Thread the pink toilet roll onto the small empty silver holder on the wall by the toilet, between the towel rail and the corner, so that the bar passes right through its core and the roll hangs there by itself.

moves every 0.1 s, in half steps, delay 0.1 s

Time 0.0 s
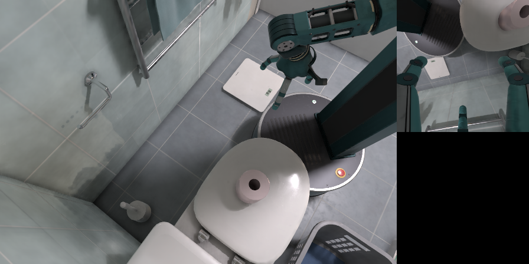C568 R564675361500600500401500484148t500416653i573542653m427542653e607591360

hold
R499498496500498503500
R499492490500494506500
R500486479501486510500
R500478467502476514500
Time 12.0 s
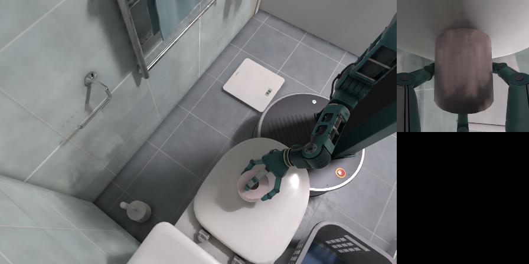C568 R544726290437557447524449417085t500441652i552530652m471517650e620674361

R493484504483516469500
R493488507484516468500
R494490505484516468500t500512500i484492499m507497498
R494494505483516469500i484492499m508497498
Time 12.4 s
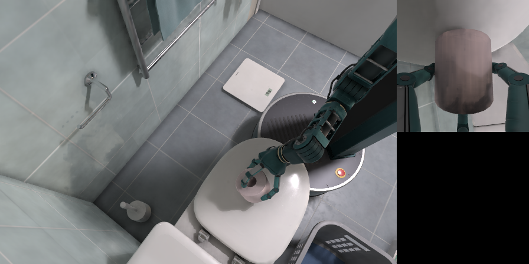C568 R543723291446565446499436423085t500442652i552530652m471517650e618674358

R494496505483516469500i484492500m508497498
R495498507484514468500i484492500m508497498
R494498505484514468500i484493500m508497499
R494500505484516471500i484493500m507498499
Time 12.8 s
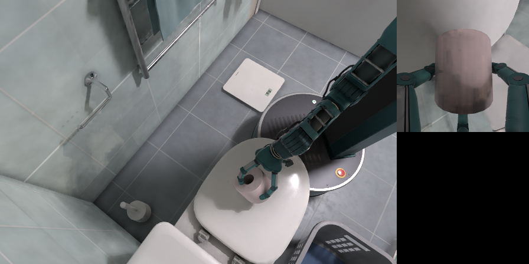C568 R543722292454569444479430432084t500442652i552530652m471517650e615674356

R495504507484516471500i484493499m508498498
R497504506484516468500i484493500m508498498
R497506506484516468500i484493500m508498498
R497508506484516468500i484493500m508498498
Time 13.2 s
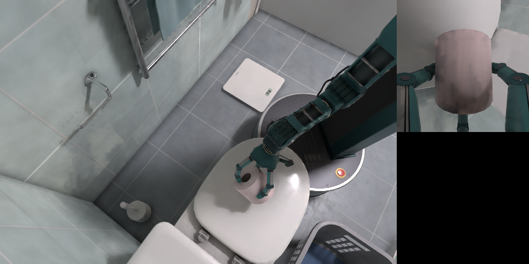C568 R542723293463572441456430443084t500442652i552530653m471517651e611673354

R498510507484514468500i484493499m508498498
R497510506483514469500i484493499m508498498
R498512507483516469500i484493499m508498498
R500514506483516469500i484494499m508498498
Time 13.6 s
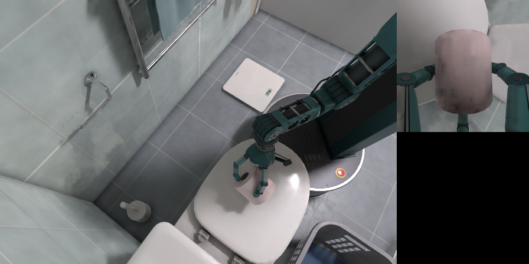C568 R542726294472572436436437457084t500442652i551530653m471517651e606673353

R500516506484516468500i484494499m508498498
R501518504484516468500i484494499m508498498
R501520504484514471500i484494499m508498498
R501522504486514472500i484494499m508498497
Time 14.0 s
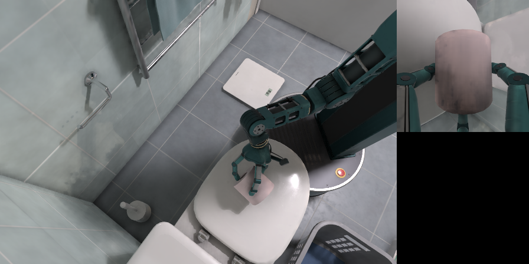C568 R542729295480569431418449473084t500442652i551530653m471517651e601672353

R501522504487514474500i484494499m508498497
R501522504490512477500i484494499m508499498
R503520503491508484500i484494499m508499498
R501518501495504491500i484494499m508499498
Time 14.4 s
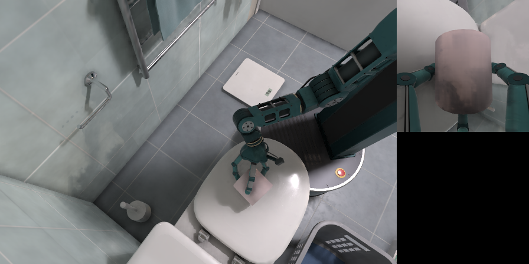C568 R542734295485566426409462484084t500442652i551530653m471517651e596670353

R501514501i484495499m508499498
R500510500t500509500i488496500m506499499
Rt500503500i496499500m502500499
Rt500499500i501500500m499500500
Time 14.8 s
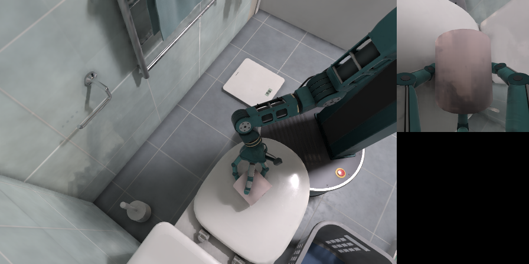C568 R543736295486565425408464486084t500442652i552530653m471517651e594670353

Rt500498500m499501500
R500502500t500498500i501500500m498501500
Rt500498500i501501500m497502500
R500500500499500499500t500495500i504502500m493504501
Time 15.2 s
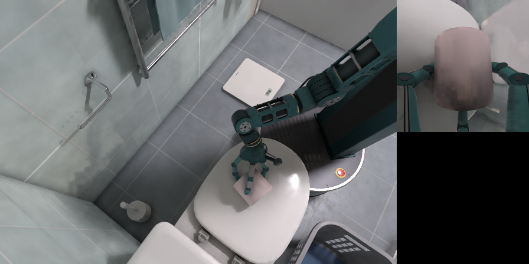C568 R543737295486565425408464486089t500439652i554531652m470517650e594670353

Rt500490500i510506500m483510502
Rt500484499i514508500m474515502
Rt500487500i513507500m472516501
Ri506504500
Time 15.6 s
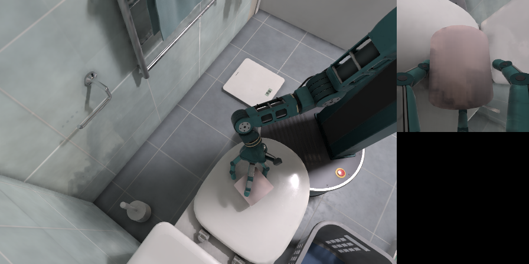C568 R543737295487565425408465486121t500425652i565538653m450529653e594670353

Ri501500500
Rt500499500i497498500
Rt500501500i496498500
Rt500503500i496498500
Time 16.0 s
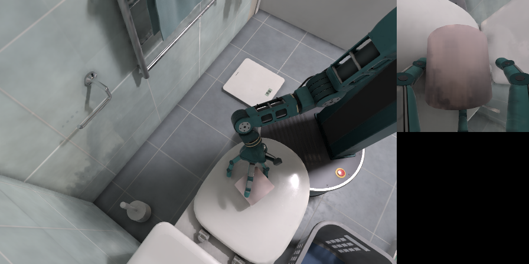C568 R543737295487565425407465486137t500420652i567539653m436537653e594670353

Rt500504501
Rt500504501
Rt500503500
hold
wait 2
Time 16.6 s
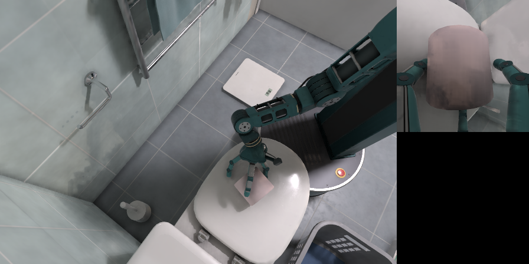C568 R543737295487565425407465486132t500426652i564537653m436537653e594670353

hold
R500498500500502500500
R504496502500506500500
R510490505503510500500
R521480508504520499500
R529470511504530499500
